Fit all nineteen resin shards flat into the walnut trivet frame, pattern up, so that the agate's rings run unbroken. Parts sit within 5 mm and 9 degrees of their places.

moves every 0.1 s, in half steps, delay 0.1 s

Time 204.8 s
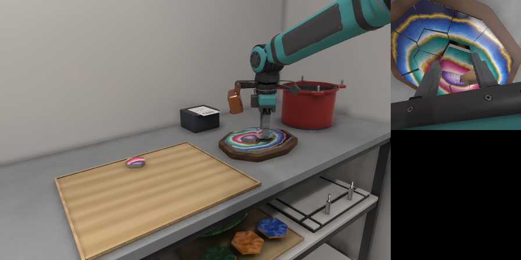C520 R551580458500600500489500401049

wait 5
R499498497
hold
hold
hold
R501500498
R502504497
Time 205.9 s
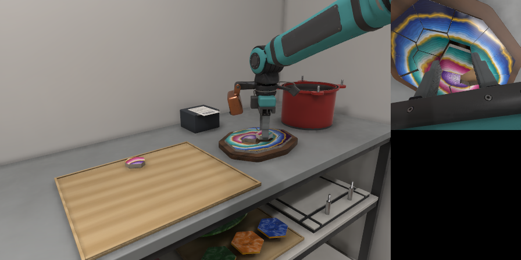C520 R550581458500600500489500401049

R502508497
R499510497
R499510497
R499510497
R501508498
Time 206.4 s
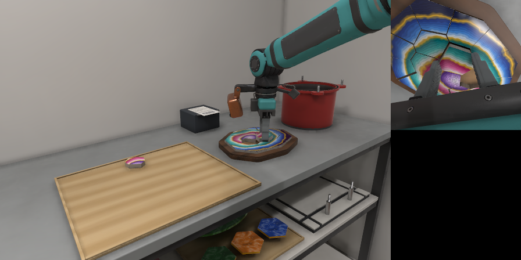C520 R550583458500600500489500401049

R503506499
R503504499
R504502501
hold
hold
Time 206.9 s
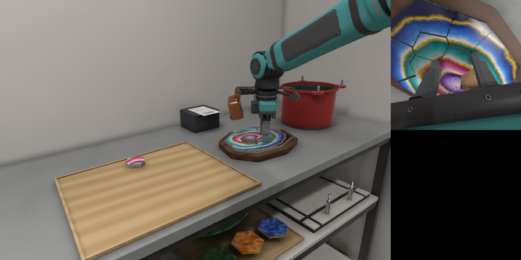C520 R551585458500600500489500401049

hold
R501498498500500500510
R501498498500500500505
hold
hold
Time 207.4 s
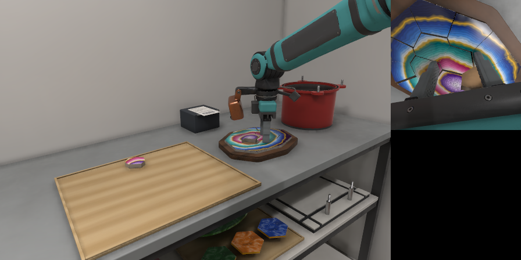C520 R551585458500600500489500401054

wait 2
R499490497
R499482497
R492474494502506501500
R478472493500518500504
R450476485500542500500
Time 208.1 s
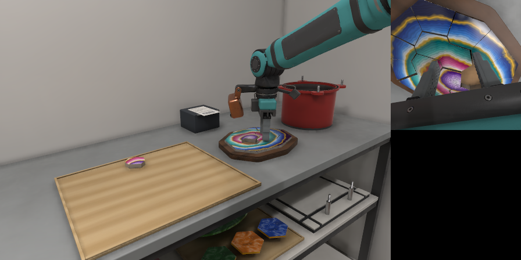C520 R550582458500600500487500401055

R421480478500568500500
R397486471500586500500
R387490467500596500500
R381494465500600500500
R379496464502604501500
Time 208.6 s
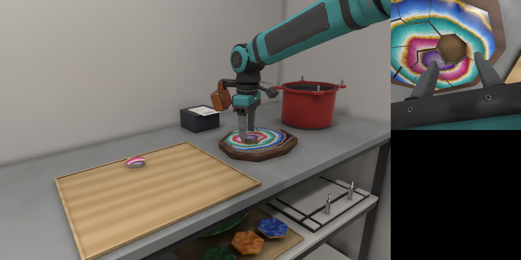C520 R533579453501600500441500420058

R378498463501604503500
R378498463501606503500
R377498464499606502500
R377498464499606502500
R377500467499604502500
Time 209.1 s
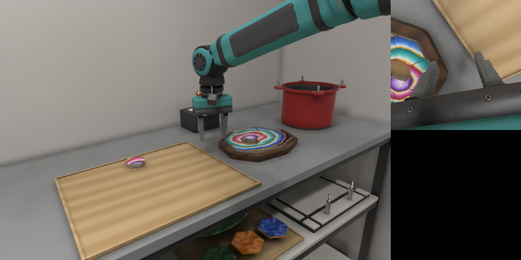C520 R503578444501600500400501497058

R376498466499606502500
R374498465499608502500
R372498464499610502500
R372502464500610500500
R377504464500606500500
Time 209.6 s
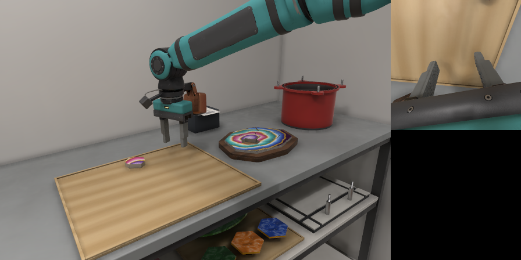C520 R474578436501600500432500573058

R384508467499600502500
R403510472501584503500
R433514481499558502500
R463514490499534502500
R488514497
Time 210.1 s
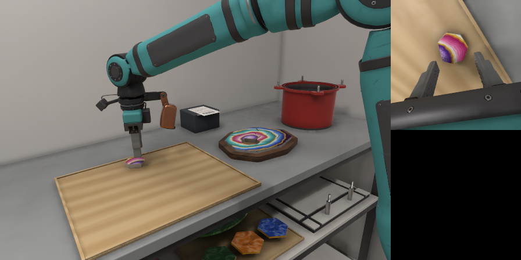C520 R452581430501600501488500599058

R498508499
R503504499
hold
hold
hold
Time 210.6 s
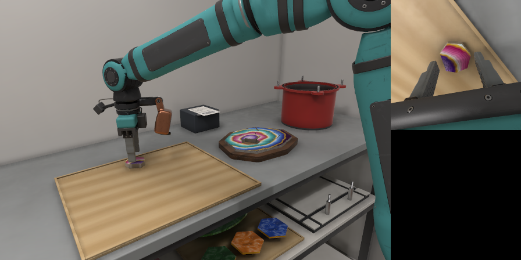C520 R451583430500600500494500600058

hold
hold
R504496501
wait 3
R502506501
R503514499
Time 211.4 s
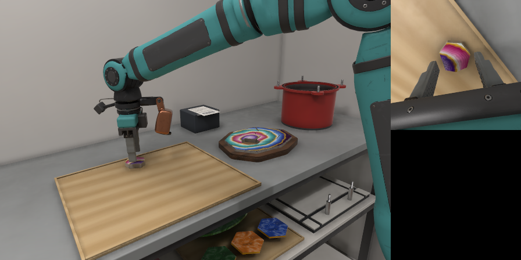C520 R451583430500600500494500600058

R503518499
R503516499
R502510501
R502506501
hold
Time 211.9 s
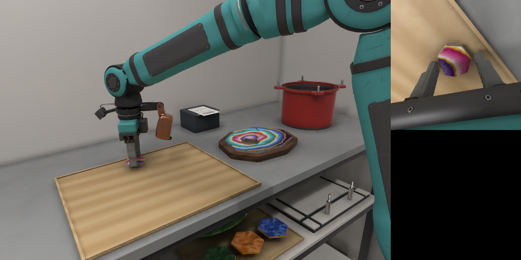C520 R451587430500600500494500600058

R503498499
R503496499500500500460
R503496499500500500460
R503496499500500500460
R503498499500500500490
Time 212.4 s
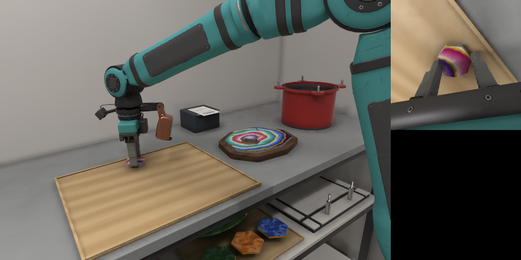C520 R451587430500600500494500600047

R503498499500500500490
R503498499500500500490
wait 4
R503486499
R503476499
R509462501502494501500
R521458505502484501500
R547460513500460500500
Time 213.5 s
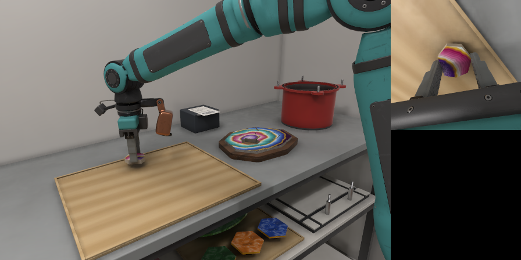C520 R451583430500600500492500600047

R574468519500438500500
R598480526500414500500
R616484528500400500500
R624492531500392500500
R627494531501390498500
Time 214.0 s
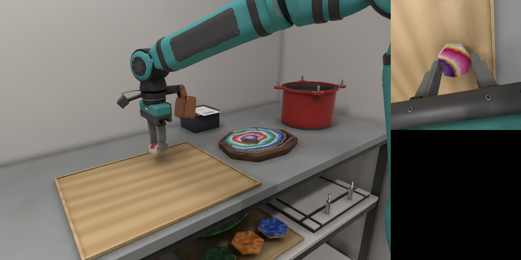C520 R470578435500600500438500579047

R626496532503390499500
R627496531503392499500
R624498531500392500500
R622498530501394498500
R620498531501394498500
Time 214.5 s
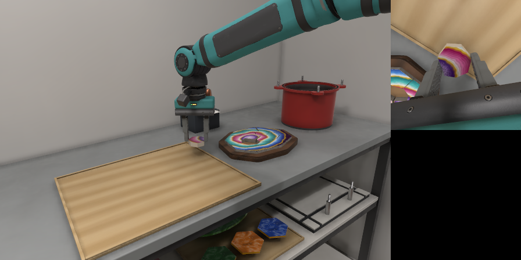C520 R501578443500600500400500496047

R621498529503396499500
R621498529501396498500
R619500528501396498500
R612502528501400498500
R601506525501410498500
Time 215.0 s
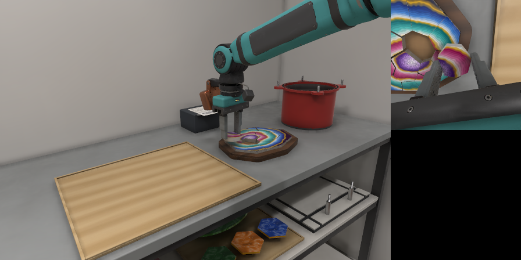C520 R525578450500600500429500430047

R577506518501432498500
R550508512501456498500
R524508504500478500500
R509508501
hold
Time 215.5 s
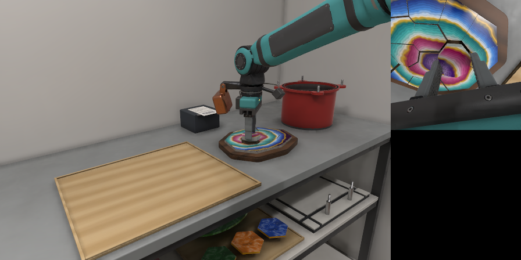C520 R539580453500600500463500407047

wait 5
R499498497
hold
hold
hold
R499500497
R499504497
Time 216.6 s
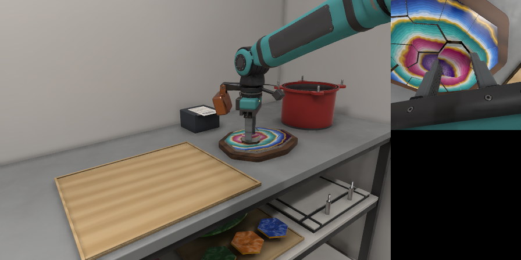C520 R538581453500600500463500407047

R499508497
R501510498
R501510498
R501510498
R501510498
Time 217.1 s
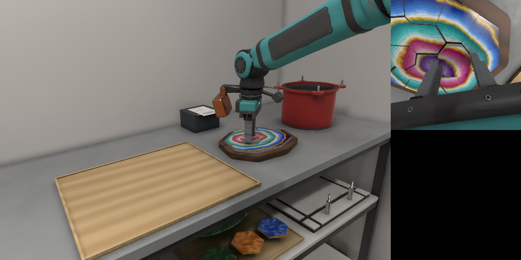C520 R538583453500600500463500407047

R501508498
hold
hold
hold
R501498498500500500510
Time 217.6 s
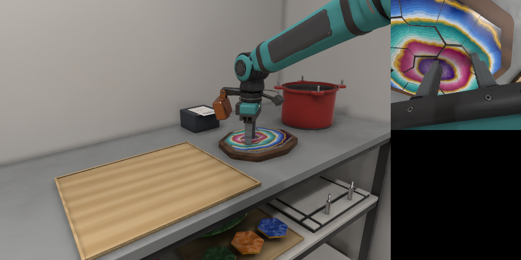C520 R538585453500600500463500407047

R501498498500500500505
hold
hold
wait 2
R501486498
R501474498500500500540
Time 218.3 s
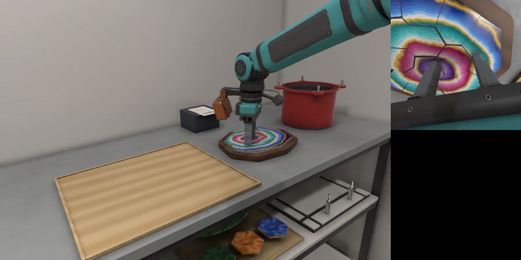C520 R538585453500600500463500407052

R501460498500500500540
R502452494500500500540
R511436481500500500529
R520424463
R536416437
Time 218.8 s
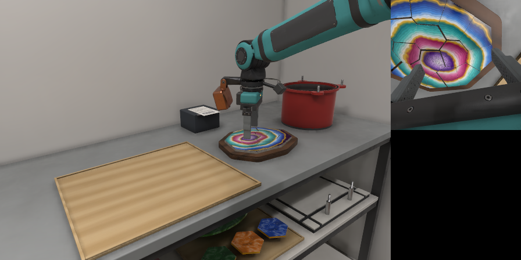C520 R539574451500600500463500407109

R547414416
R559416395
R567420381
R568430379
R562442387
